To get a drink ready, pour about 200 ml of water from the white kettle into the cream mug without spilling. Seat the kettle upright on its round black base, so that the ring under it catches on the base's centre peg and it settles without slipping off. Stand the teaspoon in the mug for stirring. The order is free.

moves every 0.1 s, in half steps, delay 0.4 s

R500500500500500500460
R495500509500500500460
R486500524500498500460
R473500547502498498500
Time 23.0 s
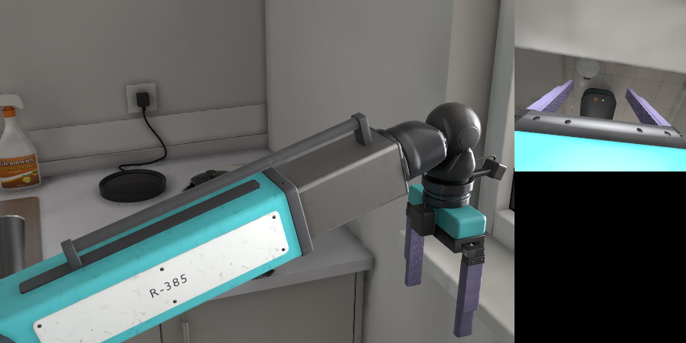C523 R562647465500600500530500405128e540583455

R463502565502496498500
R452500580502496498460
R445500589502496498471
R441498593504494499500
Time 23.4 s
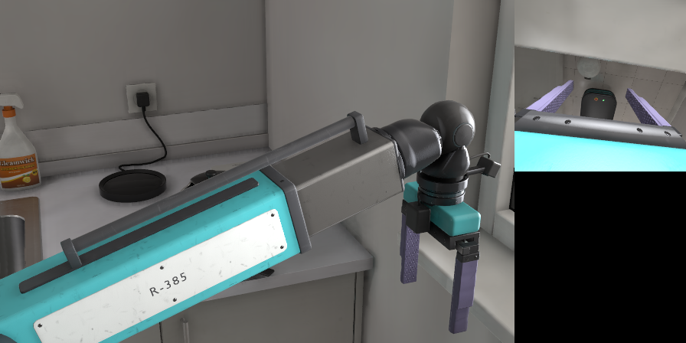C523 R560647468500600500531500405122e539583457

R440496595504494499500
R440494595504494499500
R440492595504496501500
R441490593504496501500
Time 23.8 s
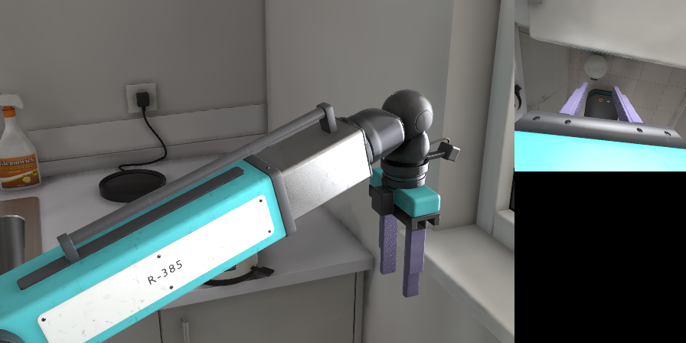C523 R552647482502600501533500406060e530584469

R443488593504494501500
R444486595506494499500
R444482595
R446480595504496501500
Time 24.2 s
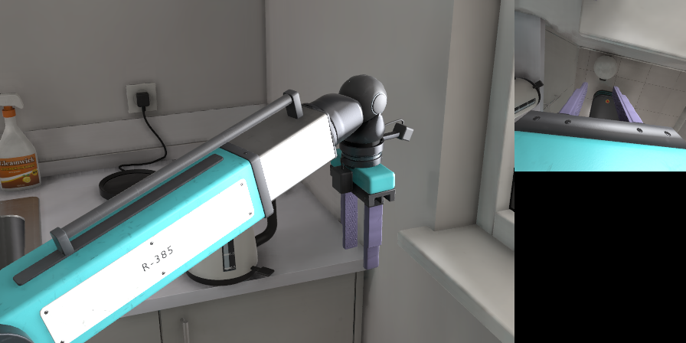C523 R538646504503600503537502407060e518583484

R448476596504494501500
R450474598504494501500
R452472596504496501500
R456470597504496503500
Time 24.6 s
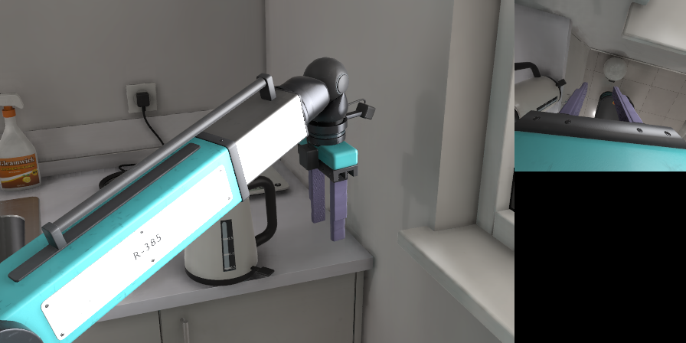C523 R526643524503600506540504409060e508580500

R456466597506496503500
R454466597506496501500
R450468596504496501500
R449478592504496501500
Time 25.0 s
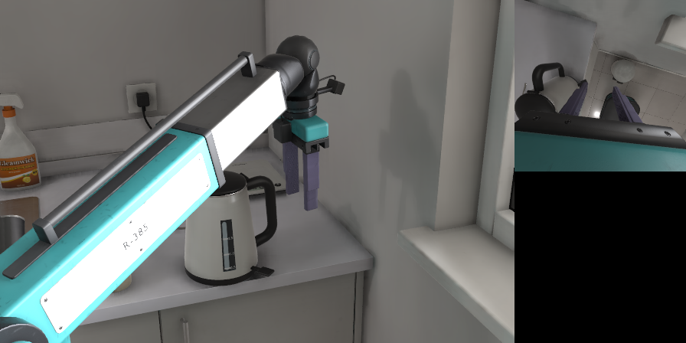C523 R515637544503600508543506410060e500575517

R450488586
R453504574504496503500
R461520561
R476532543
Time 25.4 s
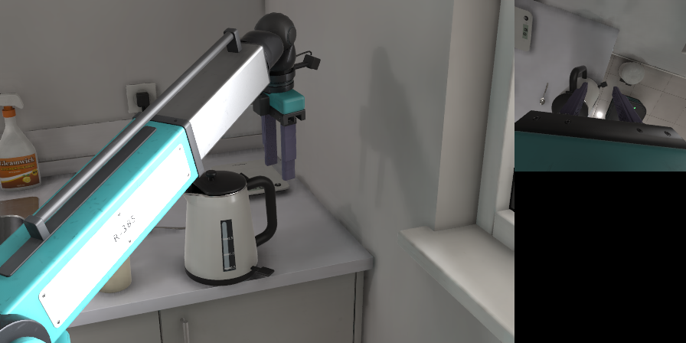C523 R506631564502599510546508412060e494569534

R487532522
R497524510
R500510502
hold
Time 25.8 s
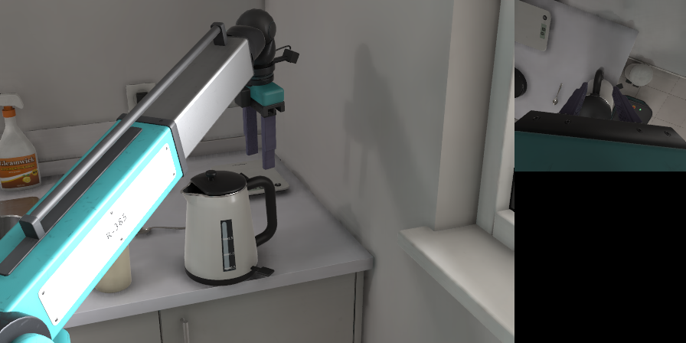C523 R497632577501599512548510413060e487569547

hold
R500502500500500500492
R500516500498500500500
R498532498496500501500
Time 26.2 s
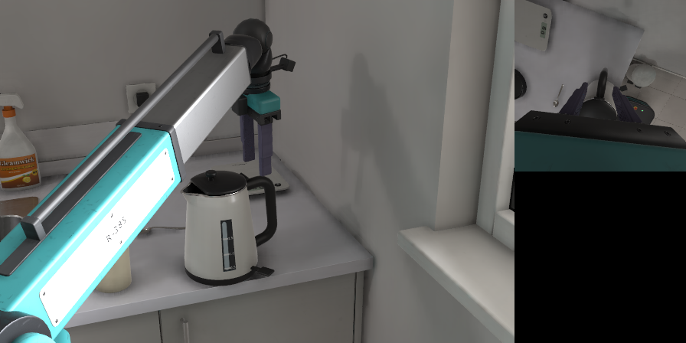C523 R496637581501599512548510413060e485574550

R496552497494500503500
R494566497491500505500
R492576497489498505500
R493578495489498505500
R495570495491500505500
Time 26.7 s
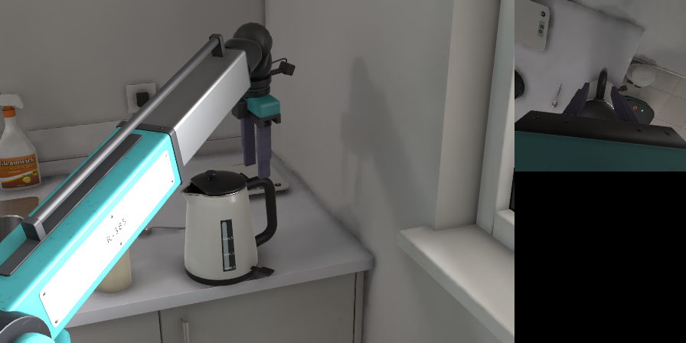C523 R495640580500599511548509413052e485576551

R496558497492500503500
R496544497494500503500
R496534499494500503500
R498530498
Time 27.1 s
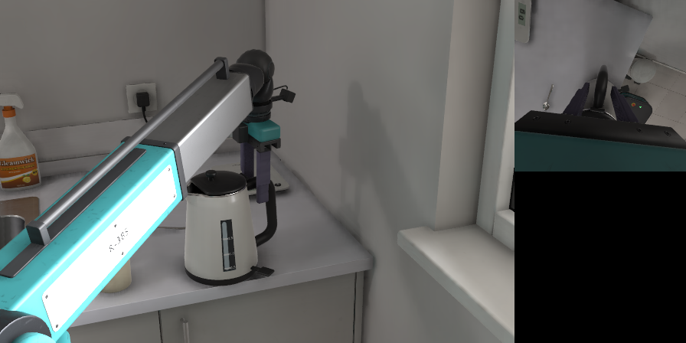C523 R494655580497600504548505413052e486589554

R498526500496500501500
hold
R500504500
hold
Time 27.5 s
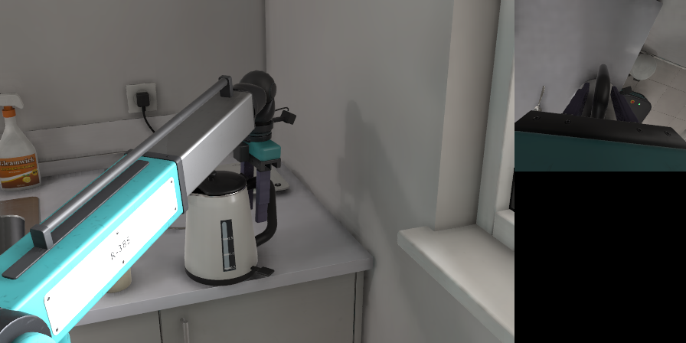C523 R493665579495600499548501412052e487598557

R500500500500500500460
R500500500500500500460
R500500500500500500460
hold
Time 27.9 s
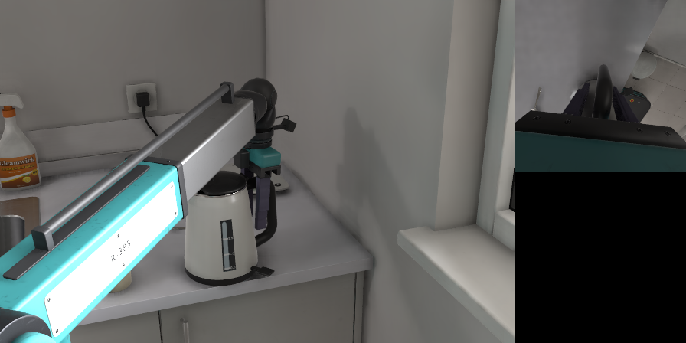C523 R493668579494600497548500412052e487601558

R500500500500500500465
R500500500
hold
hold
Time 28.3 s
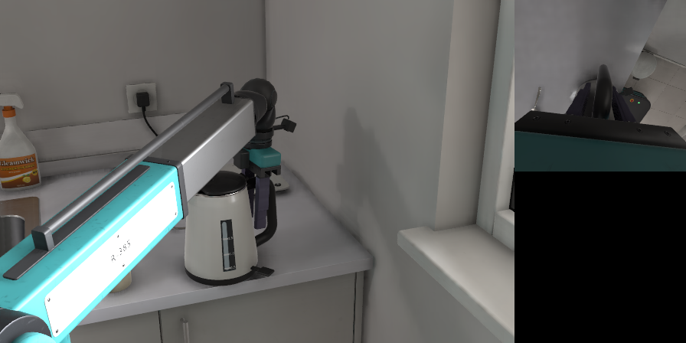C523 R493668579494600497548500412035e487601558

hold
hold
R500484498500502500500
R503472496500504500500
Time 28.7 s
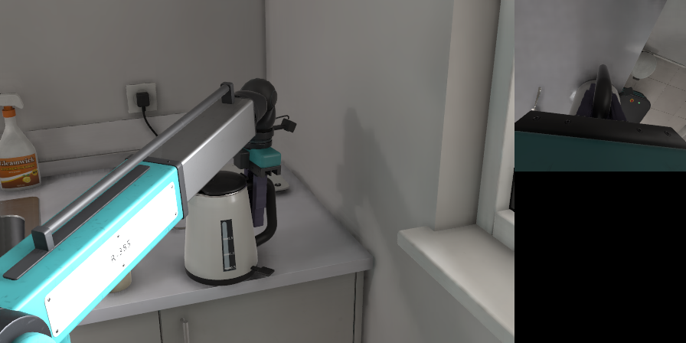C523 R493668579494600497548500412024e487601558

R503470490500512500500
R502478484499522504500
R503484478497532506500
R508488475497536506500
R508490471497538506500
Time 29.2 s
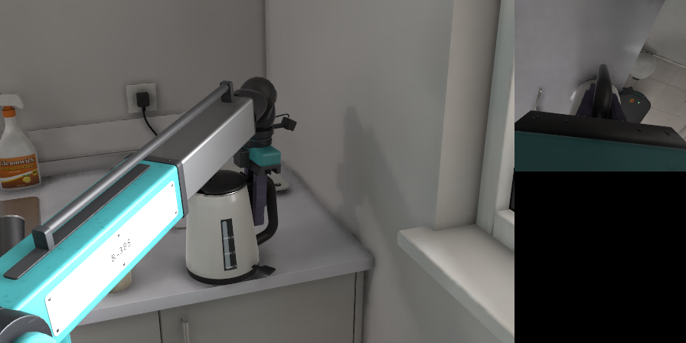C523 R494667579495600497547500412024e487599558

R504482470497538508500
R502482472497538508500
R500486472499536508500
R498492471499534506500
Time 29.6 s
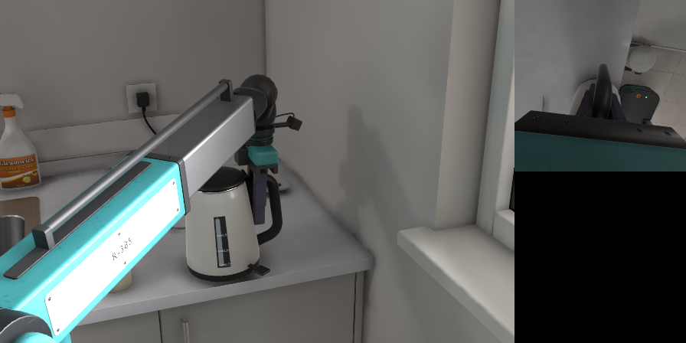C523 R495665575496600499527500404024e487598553

R495492475499530506500
R496496483499522508500
R497504490501514508500
R499510494
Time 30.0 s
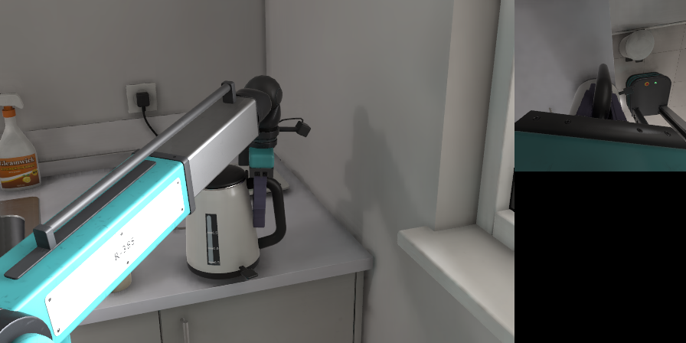C523 R496664570495600500502500400024e489597547

R497520495502504500528
R496512497
hold
R502500500
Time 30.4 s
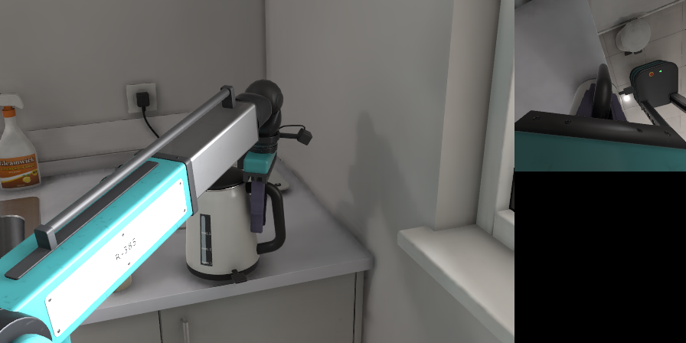C523 R495665566494600501483500401024e489598543

hold
hold
hold
hold
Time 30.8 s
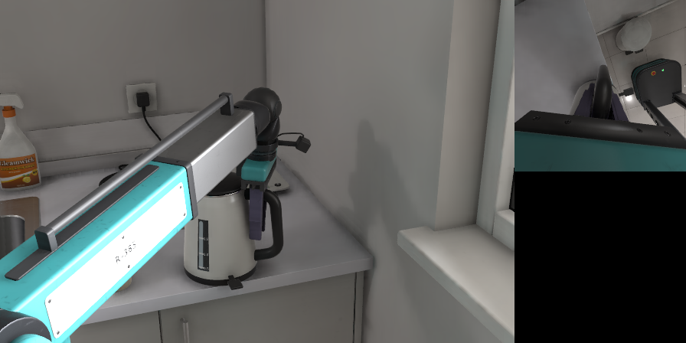C523 R495668565494600502480501402039e488601542

R500502500501500506500
R502504500502500514500
R504508499503500523500
R504510499506500529500
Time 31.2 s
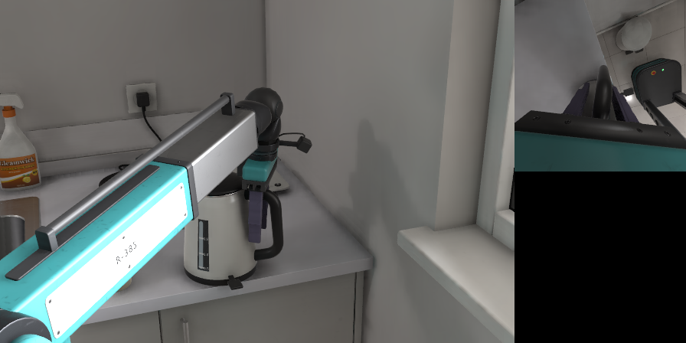C523 R495668565494600502480500402052e488601542

R506510499507500535500
R506510499507500537500
R506510499507500537500
R506510499507500535500
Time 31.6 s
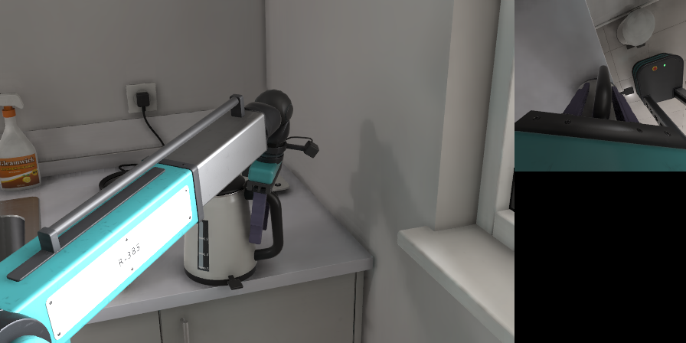C523 R495669565485599503480500402052e494602541

R504508499506500531500
R500508500505500525500
R492512501504500515500
R486514502503500506500
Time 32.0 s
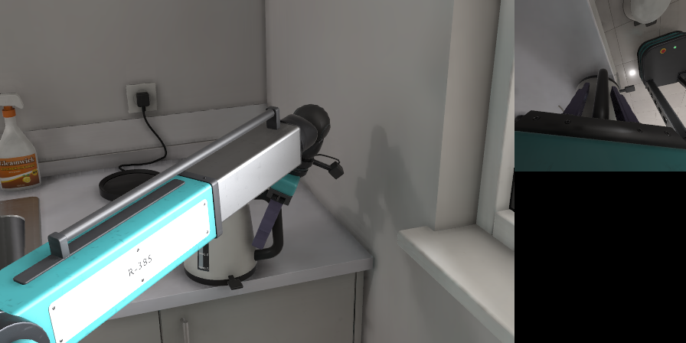C523 R496671565463593507480500402052e510609539

R488510500500500502500
hold
hold
R500500500500500500460
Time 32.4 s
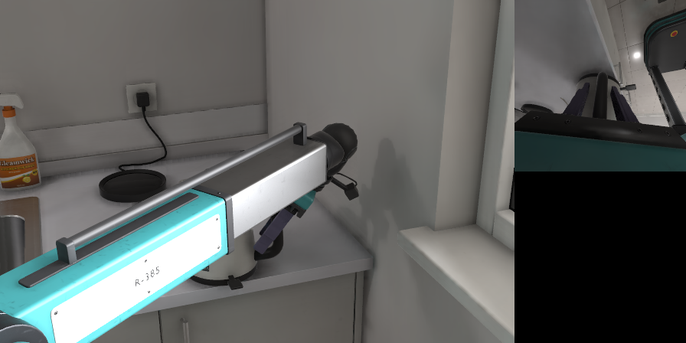C523 R496673565445583511480500402052e520616537

R500500500500500500460
R500500502500500500460
R500500500500500500460
R500500500
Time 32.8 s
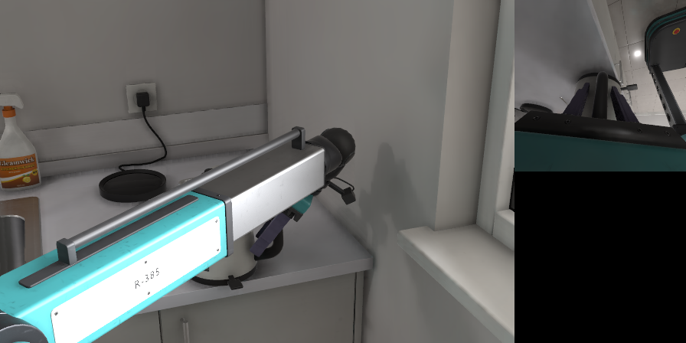C523 R495675565444582511480499402052e519617538

hold
hold
hold
hold
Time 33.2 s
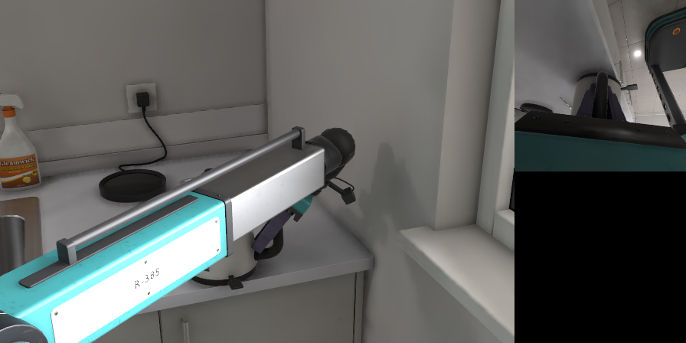C523 R495675565444582511480500402023e519617538

hold
R500482500
R500464500500500498500
R497440495501498496500
R490430488499496492500
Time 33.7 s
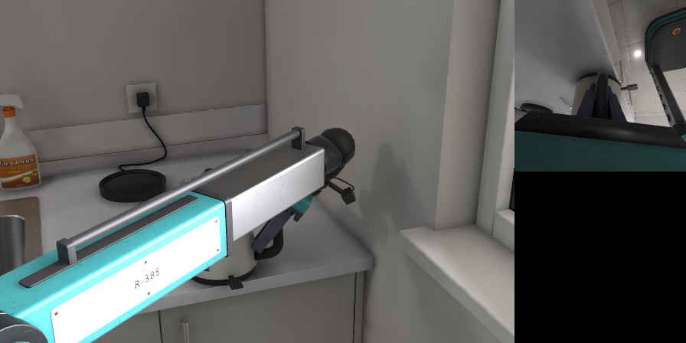C523 R495675565444582511480500402023e519617538

R471428478499490490500
R460428466498486486500
R453434461499484482500
R453442463499484478500
